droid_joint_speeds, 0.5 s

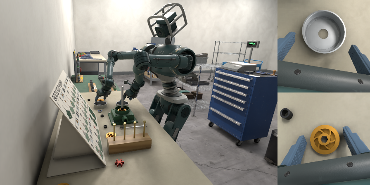R joints 87 37 -126 100 -123 83 -32, 454 -307 17, 18 -57 -81, -95 -30 0, 74. L joints 95 4 -129 121 26 -43 89, 312 -89 60, 27 -53 -81, -89 -45 0, 108. Torso joints 438. Base. Camera 819 1100 523, -44 -85 -29, -89 45 4

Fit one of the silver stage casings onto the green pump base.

[0.00, 0.00, 0.00, 0.00, 0.00, 0.00, 0.00, 0.33, -0.11, -0.12, -0.01, -0.25, 0.03, 0.10, -0.08, 0.00, -0.001, 0.000, 0.000, 0.000]
